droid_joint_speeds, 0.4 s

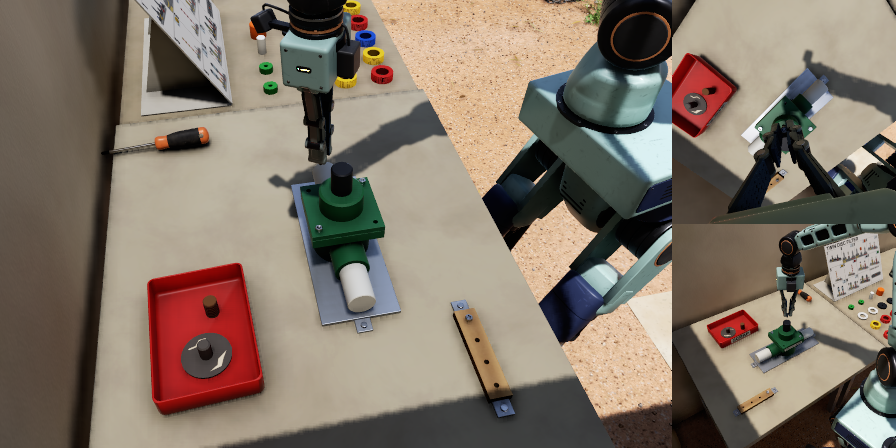R joints 45 28 46 104 -23 59 52, 493 -65 194, 0 1 -100, -66 -75 0, 10. Torso joints 347. Base. Camera 726 516 717, -27 -62 -74, -92 40 1

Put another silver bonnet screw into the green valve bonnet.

[-0.05, 0.30, -0.16, 0.04, -0.26, -0.27, 0.08, 1.00, -0.002, 0.000, 0.000, 0.000]
